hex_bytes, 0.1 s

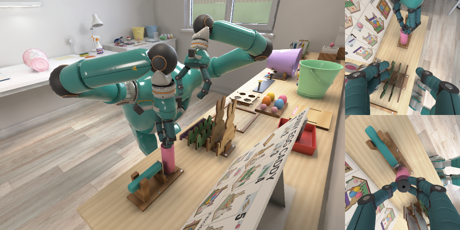R -25 342 444, 1 100 0, -33 0 94, 18, tips 0 -17 145, 12 18 147, -12 18 147. L 57 264 608, -21 86 -47, -90 2 44, 56, tips 0 37 145, 12 -36 146, -12 -35 147. Base. Camera 1261, -1 50 87, 100 3 0

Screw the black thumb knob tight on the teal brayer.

80C80A7FE806803AADF888008008008008008008008008008008008008008008008E7800800800800800800800800800800800800
